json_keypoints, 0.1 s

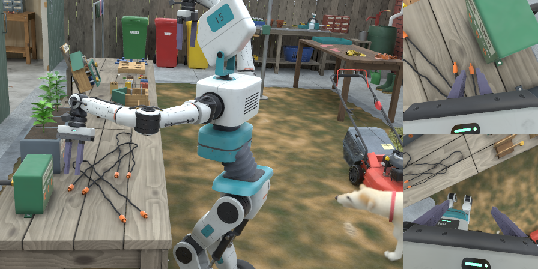R 342 -148 469, 0 0 -100, 0 -100 0, 128. L 395 617 69, -11 32 -94, 95 31 0, 30. Base. Camera -698 1882 775, 39 -86 -31, -90 -43 6
{"right": {"points": [341.5, -148.2, 589.5, 341.7, -74.0, 469.6, 341.6, -222.0, 469.4]}, "left": {"points": [408.2, 579.5, 182.5, 418.7, 625.3, 69.3, 371.4, 609.7, 69.6]}, "base": [0.0, 0.0, 0.000]}

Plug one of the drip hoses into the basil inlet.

{"right": {"points": [341.5, -148.4, 589.4, 341.6, -74.3, 469.5, 341.6, -222.3, 469.3]}, "left": {"points": [409.8, 581.3, 179.6, 419.2, 628.2, 66.8, 372.2, 611.7, 67.0]}}
